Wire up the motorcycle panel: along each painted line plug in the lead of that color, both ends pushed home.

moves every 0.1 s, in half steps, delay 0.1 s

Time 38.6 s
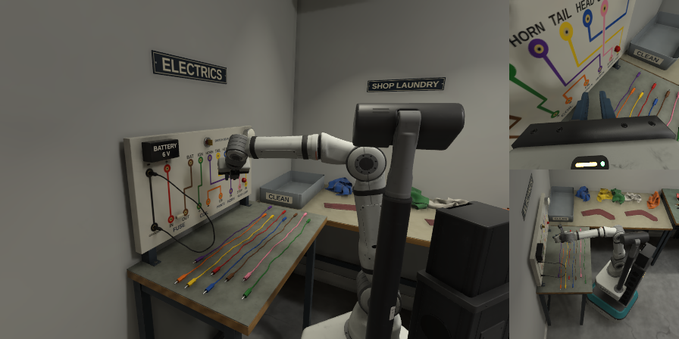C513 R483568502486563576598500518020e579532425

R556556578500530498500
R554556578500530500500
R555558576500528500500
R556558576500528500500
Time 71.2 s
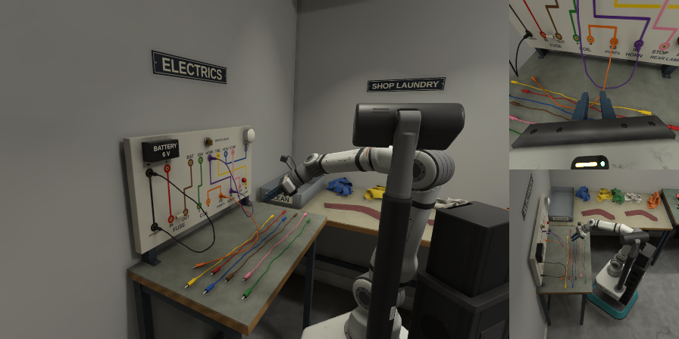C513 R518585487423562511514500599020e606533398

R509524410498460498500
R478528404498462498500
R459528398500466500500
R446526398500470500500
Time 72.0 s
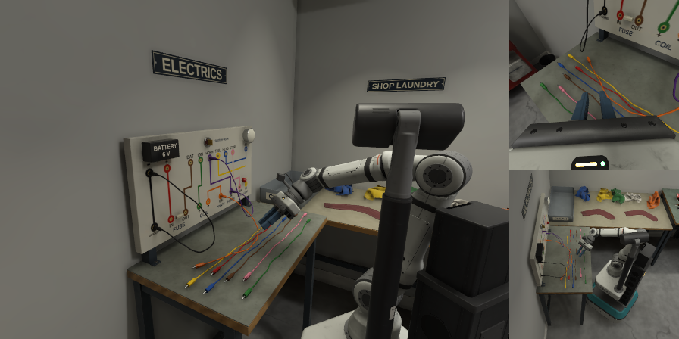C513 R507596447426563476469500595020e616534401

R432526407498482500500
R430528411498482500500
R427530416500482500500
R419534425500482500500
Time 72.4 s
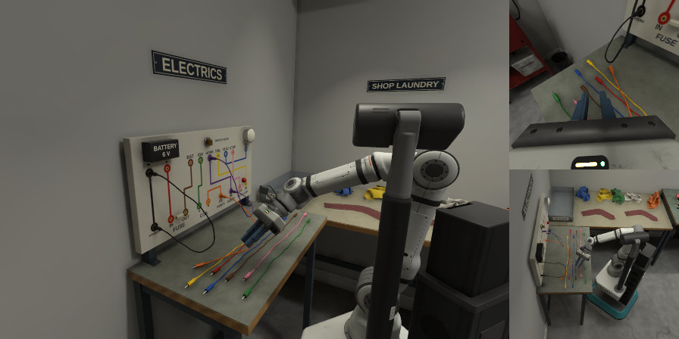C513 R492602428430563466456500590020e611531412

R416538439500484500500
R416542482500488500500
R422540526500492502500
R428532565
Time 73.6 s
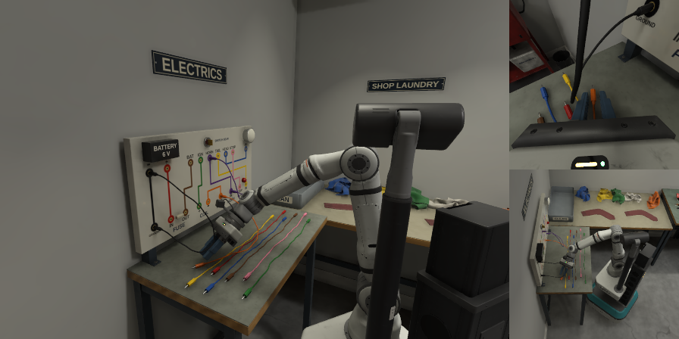C513 R463613436434563459447500585020e577532427

R480522486
R484528489500500498500
R493526495
R498518498
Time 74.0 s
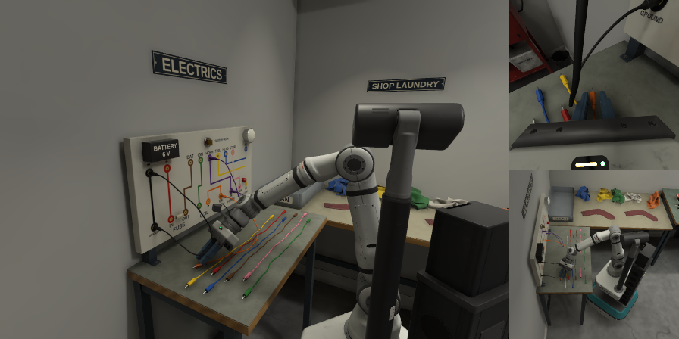C513 R460618434435563459447500585020e573534428

R498512500
hold
R500504500
hold
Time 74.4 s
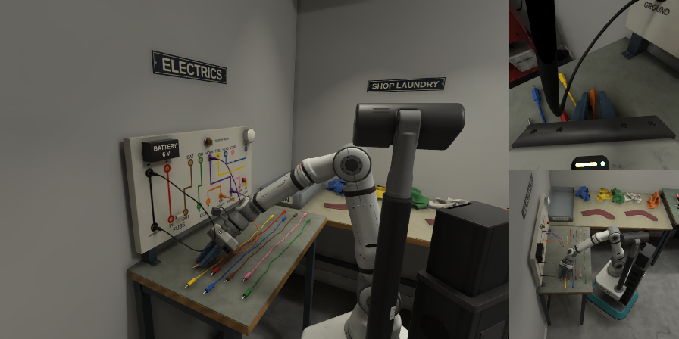C513 R460619434434563459447500585021e572534428

hold
hold
R500504500500500500480
hold
hold
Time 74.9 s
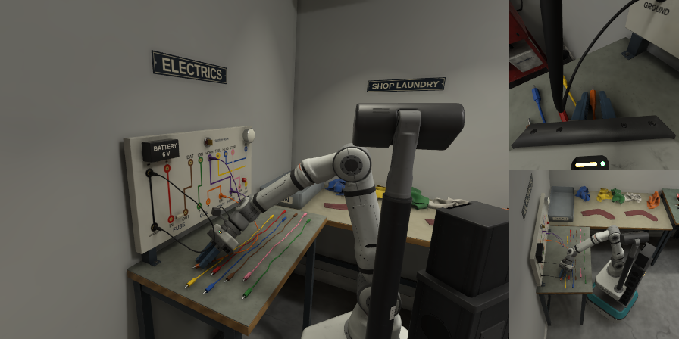C513 R460619433434563458446500584019e572534428

hold
hold
hold
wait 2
R500486498
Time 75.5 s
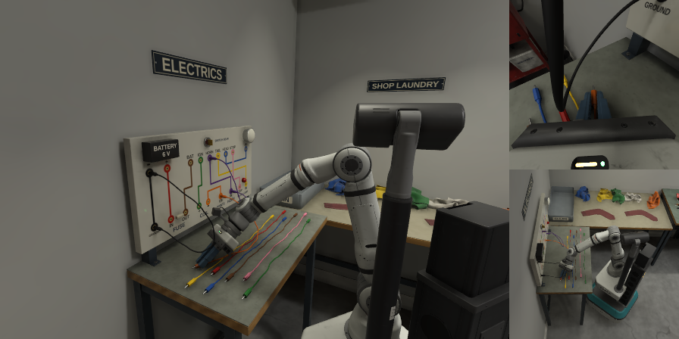C513 R460619433434563458446500584010e572534428

R508468489
R528460459
R546466430
R558468420
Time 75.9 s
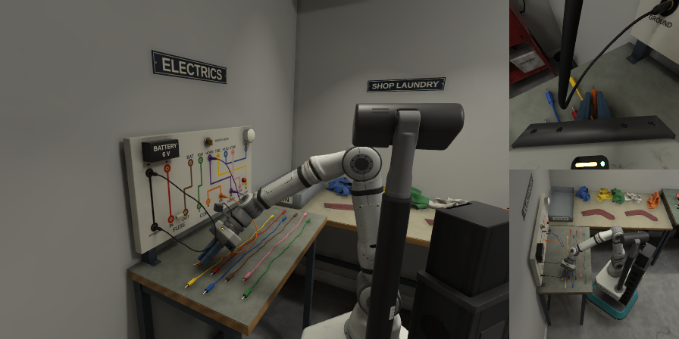C513 R465613425434563459447500585010e581531423

R567462429500500500500
R573450451498504500500
R575436472498508500500
R572428496500512500500
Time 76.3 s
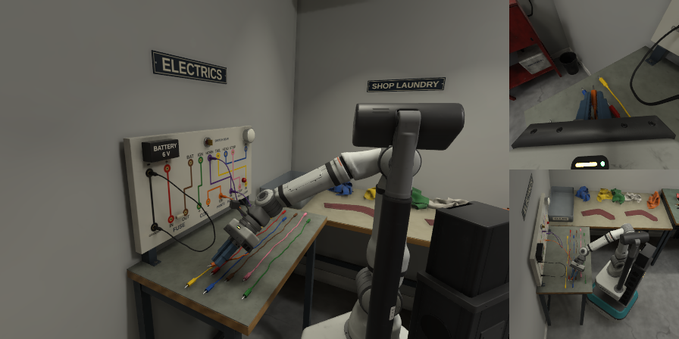C513 R480603414433563461450500586010e603530416

R568424517500516498500
R552428545500518498500
R535432570500520500500
R522438588500522500500
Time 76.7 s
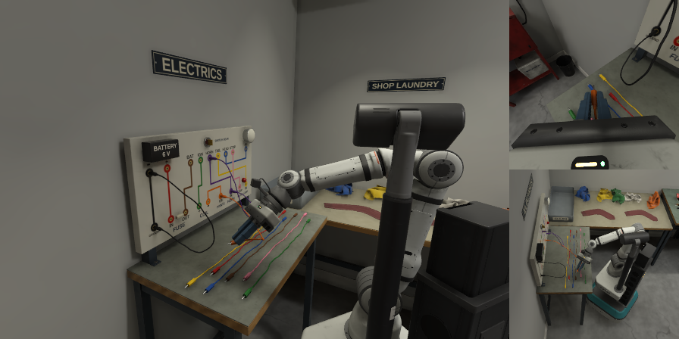C513 R492587423428563470461500592010e620533410

R516442595500524500500
R514444596500524500500
R513446598500526500500
R517448601500530500500
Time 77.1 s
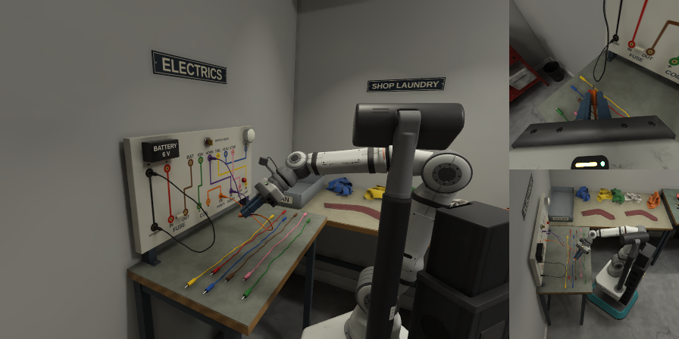C513 R495575442424563482478501598010e619534404

R521452602500532500500
R522460596502534500500
R521470590502536498500
R518482577500538500500
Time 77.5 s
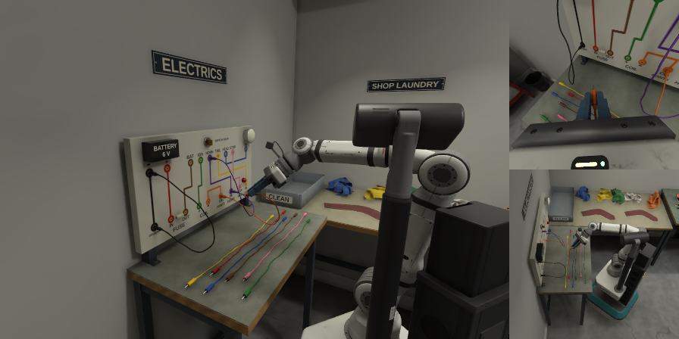C513 R500567460422563499499500600010e617534401

R512492565500538500500
R507500548500538500500
R503506535500538500500
R501512525500538500500
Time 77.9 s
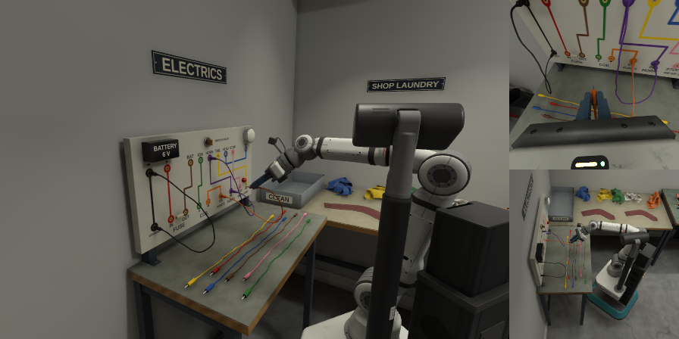C513 R502566473426563522529501596010e618534400

R501516516500536500500
R500512510500528500500
R499508504500518500500
R500504502500510500500
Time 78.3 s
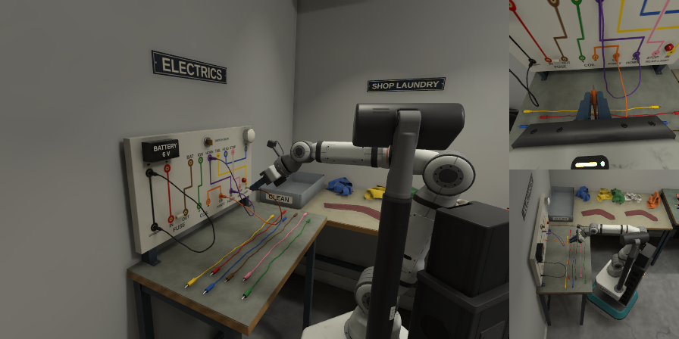C513 R502569475432563537548500588010e620534402

hold
hold
hold
R480514510
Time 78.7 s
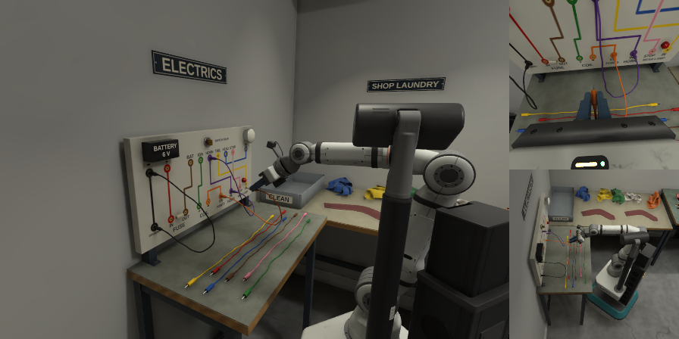C513 R502569475433563538550500587010e620534402

R455530522
R432548534
R423554540
R416558543
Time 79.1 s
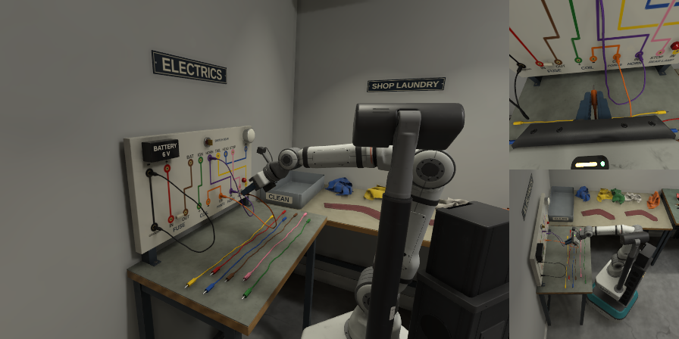C513 R490578482433563538550500587010e608531411

R416558545
R418556543
R420554544
R436546536
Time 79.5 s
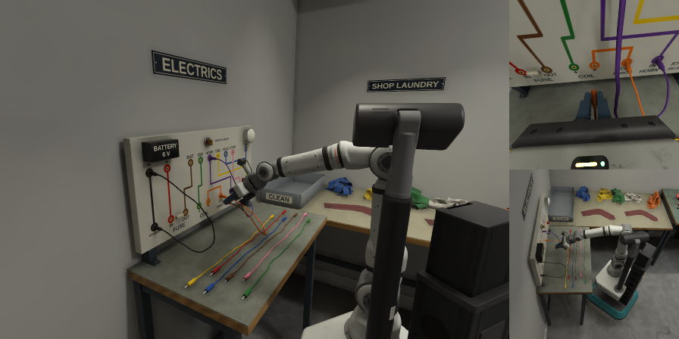C513 R472590491433563538550500587010e589530422

R454532528
R476516520
R489510514
R498504508
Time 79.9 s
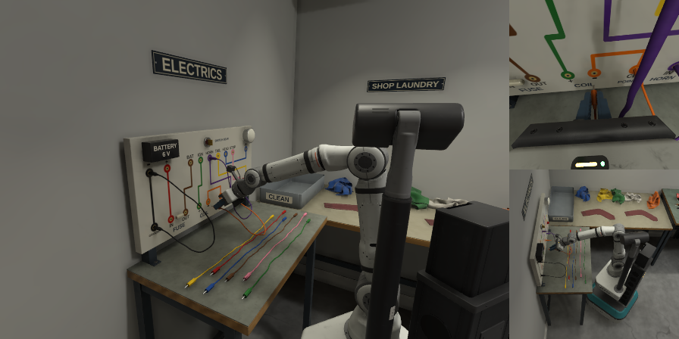C513 R466595496433563538550500587010e582532427

hold
hold
R500498500
R500496500
R498486502502500502500
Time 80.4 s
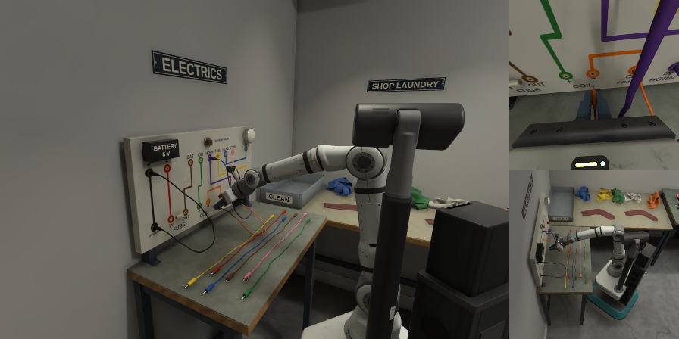C513 R466595496433563538550500587010e582532427

R495476505
R490480508502500502500
R484492511
R479498512
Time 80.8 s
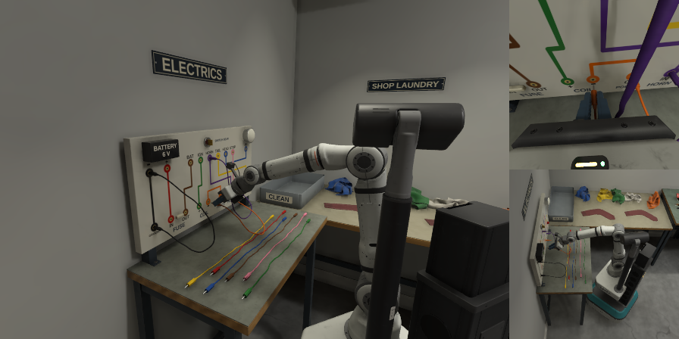C513 R465592497432562539550500587010e581532427

R482498511
R482500511
R479502512
R479502514
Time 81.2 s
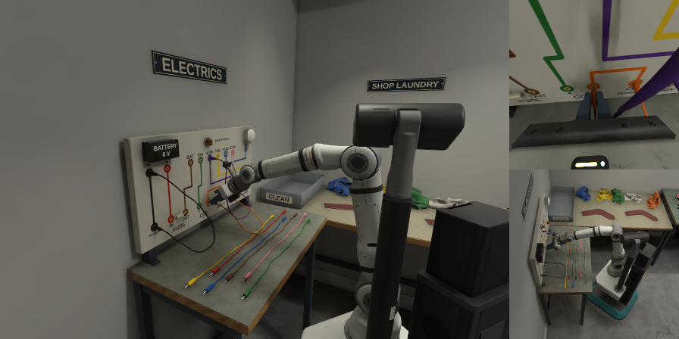C513 R460591500432562539550500587010e577533430

R477502514
R479502512
R484502511
hold
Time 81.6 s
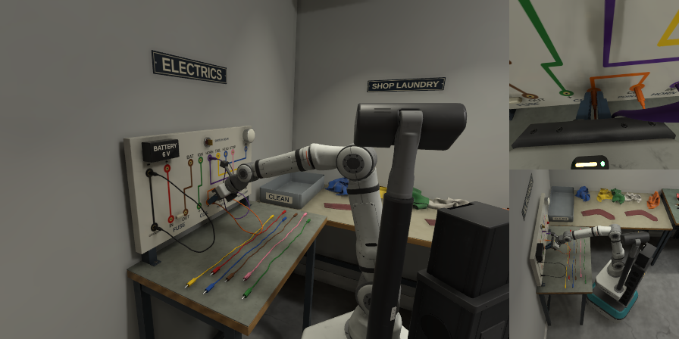C513 R459591500433563538550500587010e576533431

hold
hold
R493502507501500504510
R500502502
R502502500
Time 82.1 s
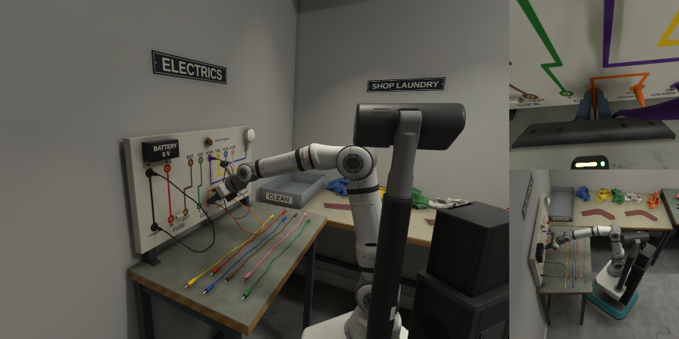C513 R459592501432563538550501587020e576533431

R507496495
R518488489502502500500
R534480480502504500500
R563470467500508500500
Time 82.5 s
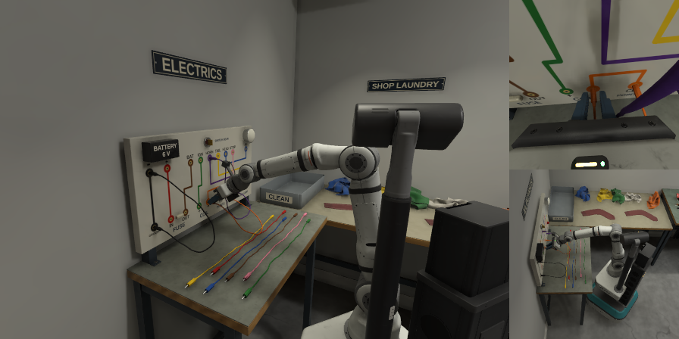C513 R463589498432562540551500586020e580532428

R588472458498514498500
R601478450498522498500
R604488449498526498500
R603496451498530498500
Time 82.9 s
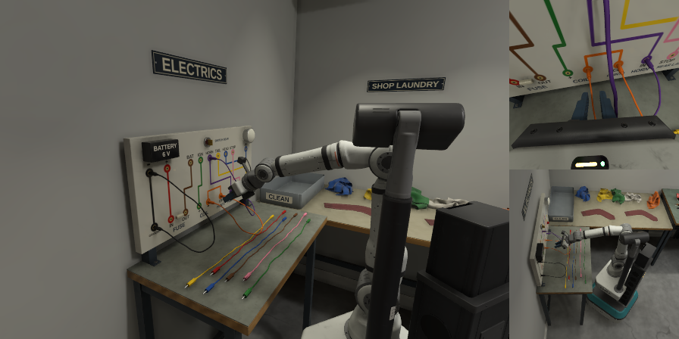C513 R480585490438562547560500580020e594530419

R603502451498532500500
R599508450498536500500
R593510453500538498500
R581514463500540498500
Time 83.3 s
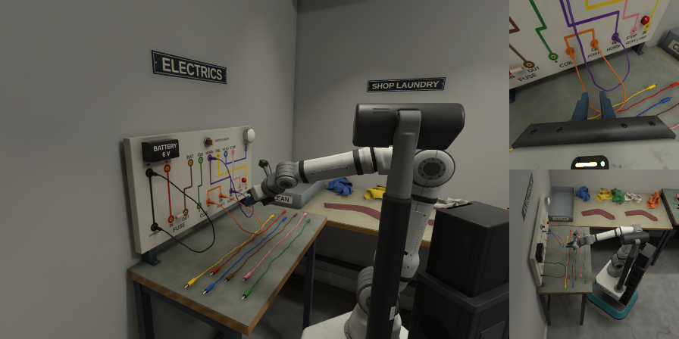C513 R503586478453563562580500560020e617533410

R572518475498540500500
R567522499498540500500
R570526526500540498500
R573530555500536498500
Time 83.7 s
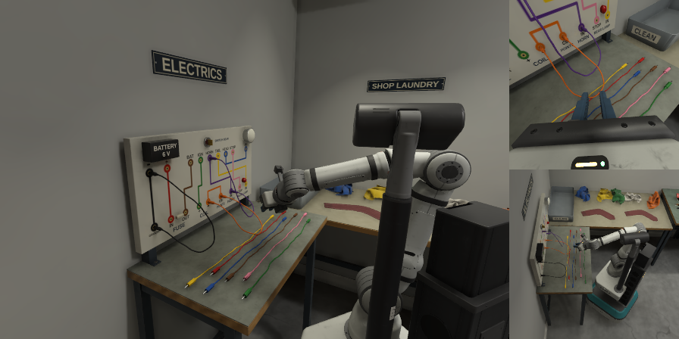C513 R518590477473563573594500535020e623534411

R573530577500532500500
R570526589500526500500
R565524594500522498500
R558524599500522498500
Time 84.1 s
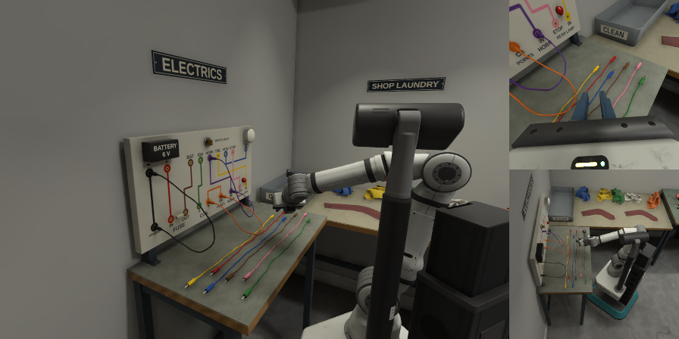C513 R534596495488563577599500516020e618533405

R543526602500522500500
R509530602500524500500
R473536595500526500500
R440540580500526500500
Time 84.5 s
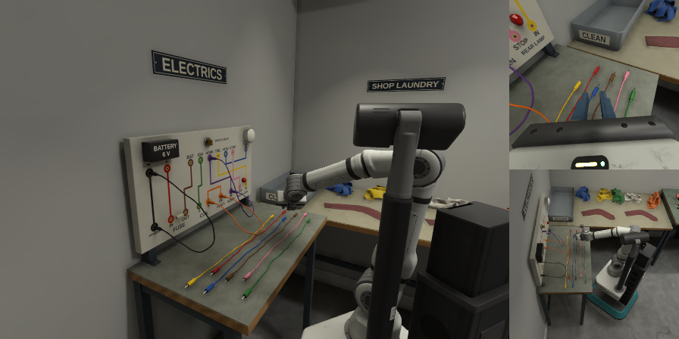C513 R537602516501563577600500498020e601530414

R425536563500524500500
R433526540502518500500
R455518522502512500500
R480506508
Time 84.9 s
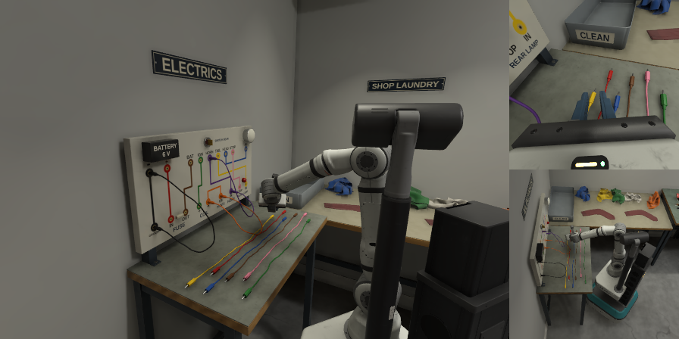C513 R524608525512563577599500484020e583532428

hold
hold
hold
R502522513500504500507
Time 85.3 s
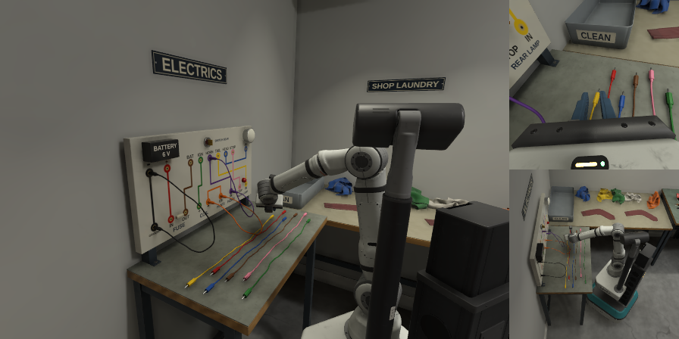C513 R523609526513563577599500484020e582532429

R505544525498508500500
R505552525498508500500
R504542513500506500500
R501528504
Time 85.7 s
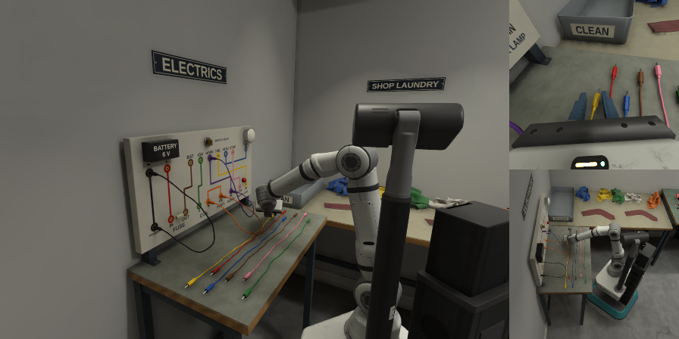C513 R524618530517563576598500478027e576534434

R500516502
hold
hold
R500504498500500500473
